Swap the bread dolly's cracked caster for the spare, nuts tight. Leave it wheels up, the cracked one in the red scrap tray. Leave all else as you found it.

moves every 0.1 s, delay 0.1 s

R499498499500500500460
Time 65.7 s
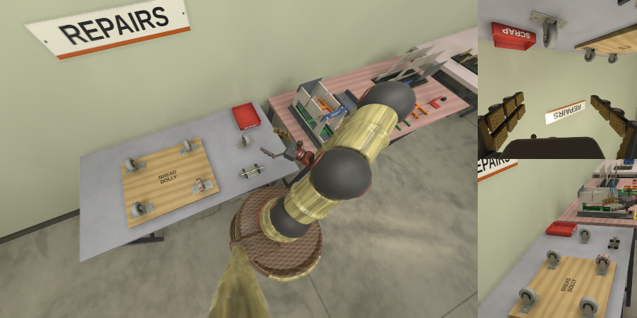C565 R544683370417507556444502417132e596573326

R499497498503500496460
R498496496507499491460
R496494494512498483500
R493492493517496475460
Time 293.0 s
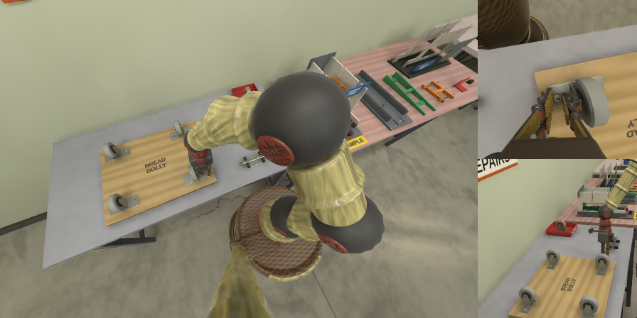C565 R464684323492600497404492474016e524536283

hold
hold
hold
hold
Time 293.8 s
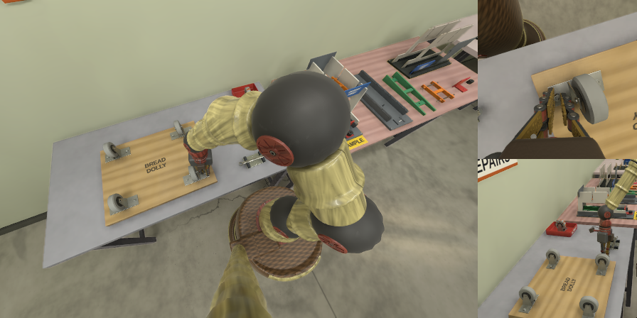C565 R464684324493600497400493494012e525536284

R502499499495560499500
R502499499494561499500
R502498499494561499500
R502498499494561498500
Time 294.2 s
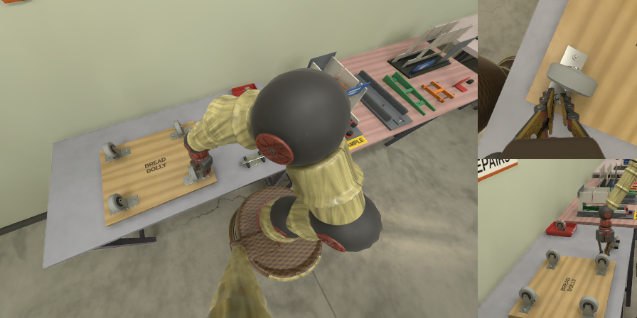C565 R464685324492600498430496571012e524535284

R502498499493561498500
R502498499493561499500
R502498499494561499500
R502498499494561499500
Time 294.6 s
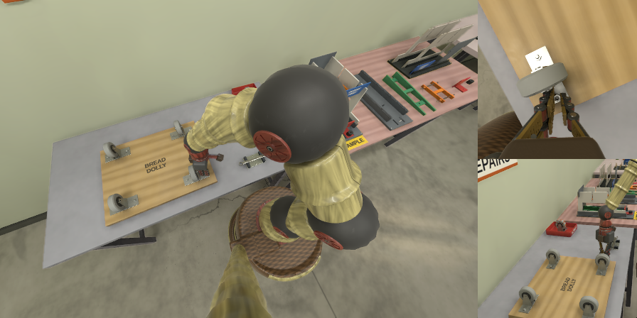C565 R464685323493600498510503599012e524535284

R502498499493561499500
R502498499493561500500
R502498499494561500500
R502498499494561499500
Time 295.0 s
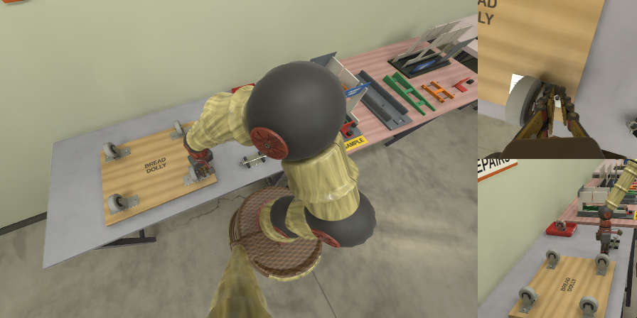C565 R464685323493600498583507555012e523534285

R501498499494561499500
R501498499494561499500
R501498499494561499500
R501498499494561499500
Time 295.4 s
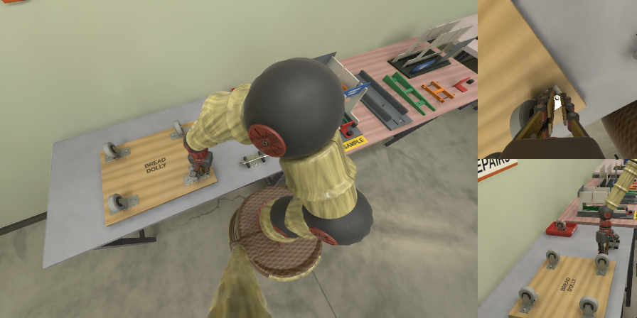C565 R464685323493600498596506471012e522534285

R501498499495561499500
R501498500495561499500
R501498500494561499500
R501498500494559499500
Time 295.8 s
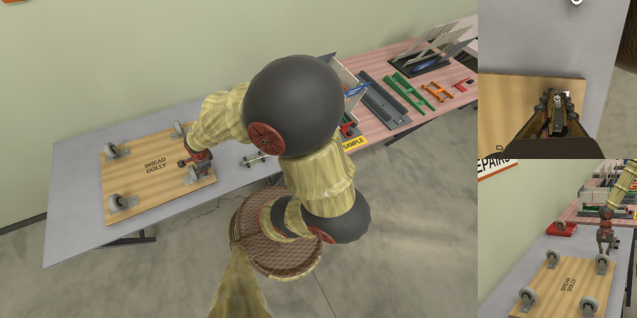C565 R464685324492600498539501408012e522533286

R502498500495552499510
R502499500496533499508
R502499500498513500500
hold
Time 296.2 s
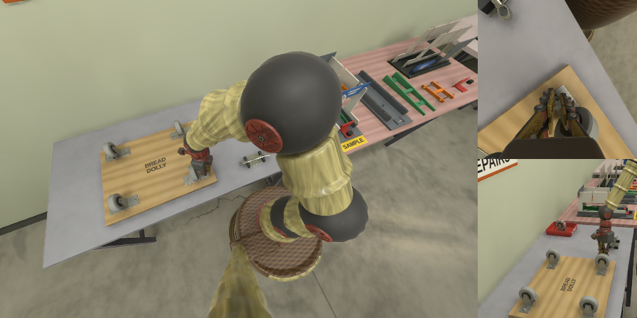C565 R464685324493600497479496402012e521533286

hold
hold
R501498500
R501494499500495500500
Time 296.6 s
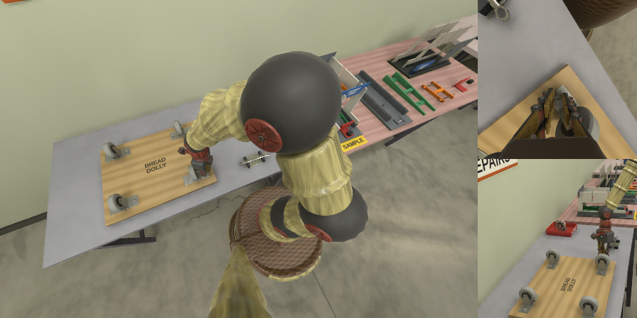C565 R464685324493600497478496402019e521533286

R501491499501487501500
R501490500503468501500
R501490502505450502500
R501490502506441502500
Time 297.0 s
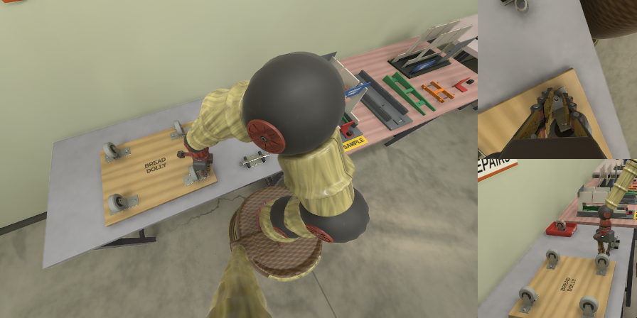C565 R465684323493600497509497400020e522533286

R503497499505439502500
R502499499505439502500
R501499500505439501500
R501499500505439501500
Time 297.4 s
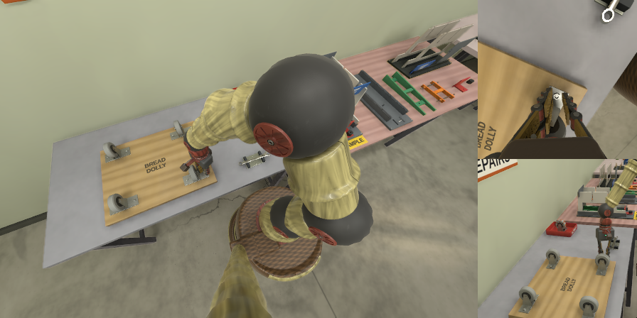C565 R465682324492600497582505444020e523532285

R501499500505439502500
R501498499505439502500
R501498499505439502500
R501499499505439501500
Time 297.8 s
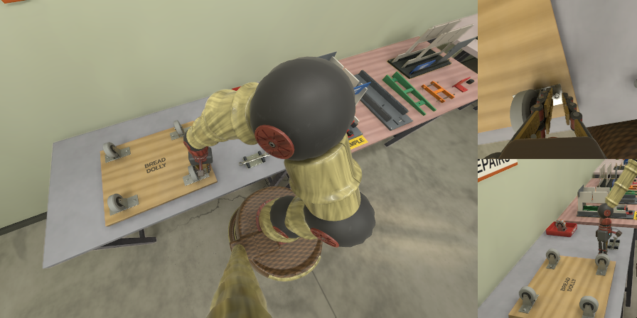C565 R464682324492600497596508528020e524533284

R502499500505439501500
R502498500505439502500
R502498499505439502500
R501498499505439502500
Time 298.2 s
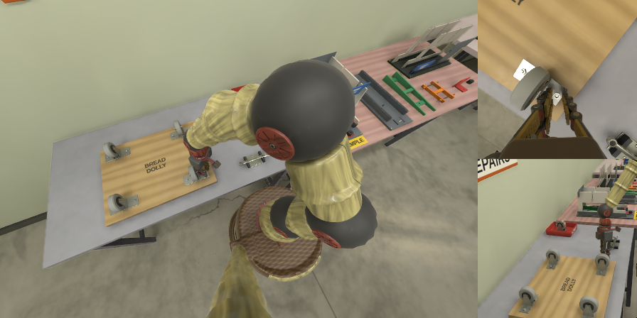C565 R465682324492600497539506592020e524533284

R500498499505439502500
R500498499505440502500
R500499499506440502500
R501499499506439502500
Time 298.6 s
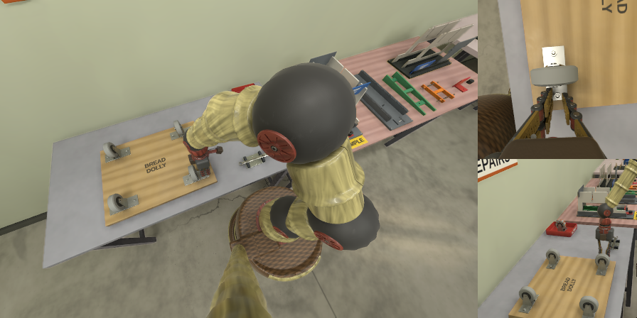C565 R464682323492600496455500589020e524534284

R501498499505439502500
R501498499505439501500
R501498500505440501500
R501499499505446502500
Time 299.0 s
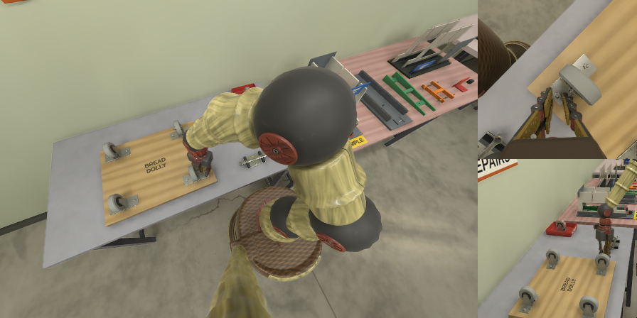C565 R464682324493600497403494522020e525535283

R501498499504456502500e502504499
R502498499502474501500
R502498499501490500500
hold
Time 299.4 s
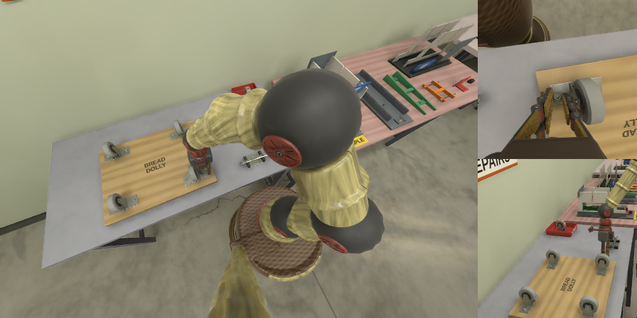C565 R464681324492600497405492470020e526535283

hold
R501504500499505500500
R501507500499509500480
R501506500499508500500
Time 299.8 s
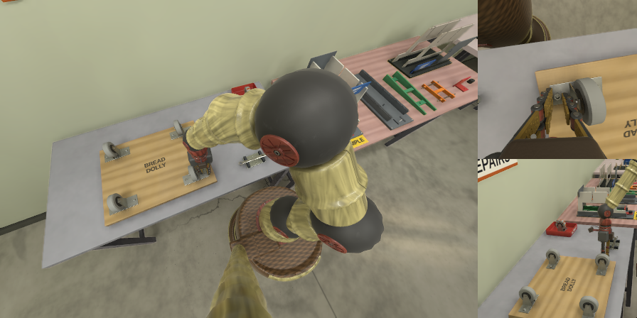C565 R464683324493600497404492474020e525535283

hold
hold
hold
hold
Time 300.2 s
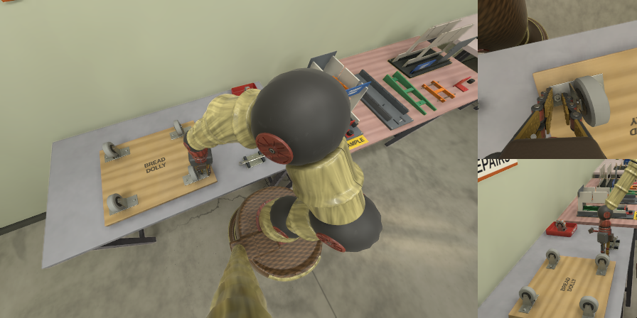C565 R464684324493600497403492479017e524536284

hold
hold
hold
hold
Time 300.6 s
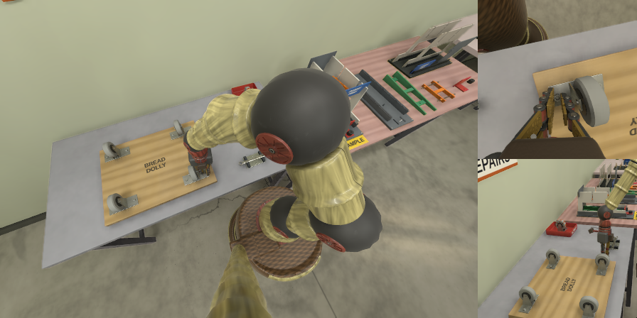C565 R464684324493600497403492479013e524536284

R502498499500503500500
R502498499499521500500
R502498499497540499500
R502498500495553499500
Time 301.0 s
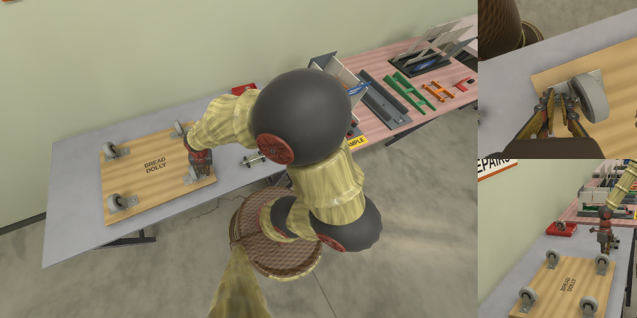C565 R464684324492600498400492498012e524535284

R502498500494559499500
R502499499494561499500
R502499499494561498500
R502498499494561498500
